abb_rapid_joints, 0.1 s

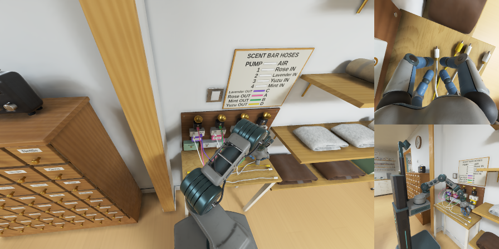R joints -31 87 54 80 6 27 146, 480 -388 46, 10 -32 -94, -89 40 -23, 27, tips 0 -23 158, 23 0 157, 0 23 157, -23 0 157. Torso joints 550. Base. Camera 24 154 810, 75 -8 -66, -11 -99 0
MoveAbsJ [-30.8,87.3,54.3,79.9,5.6,26.9,146.3], vmax, fine, tool0;
g_MoveTo 26.8;
Set_thumb [0.0,-23.0,157.5];
Set_index [23.2,0.0,157.4];
Set_middle [0.0,22.8,157.4];
Set_ring [-23.3,0.0,157.2];
Set_torso [550.2];
Set_base [0.0,0.0,0.0];

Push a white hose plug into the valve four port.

MoveAbsJ [-29.7,86.4,54.8,79.1,5.3,28.3,146.2], vmax, fine, tool0;
g_MoveTo 26.9;
Set_thumb [0.0,-22.9,157.5];
Set_index [23.6,0.0,157.5];
Set_middle [0.0,22.7,157.4];
Set_ring [-24.0,0.0,157.3];
Set_base [-0.1,0.0,0.0];
